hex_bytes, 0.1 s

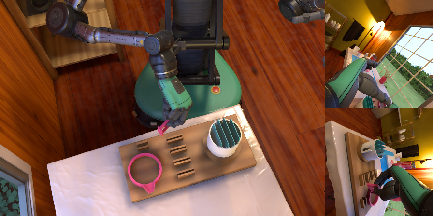R -5 840 370, -34 85 -40, 78 2 -63, 3, tips 15 36 124, 23 55 125, 7 54 126, -10 42 56, -22 42 51. L 303 574 443, -92 13 -36, -34 17 93, 96, tips 15 12 123, 21 -106 124, 4 -106 125, -13 -107 122, -28 -104 102. Camera 1716, -3 90 44, 100 3 0

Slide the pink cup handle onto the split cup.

87686678F74F7FF6E4FFF800800800800800800800800800800800800800800800800800800800800800000800800800800800800800800800800800800800800800
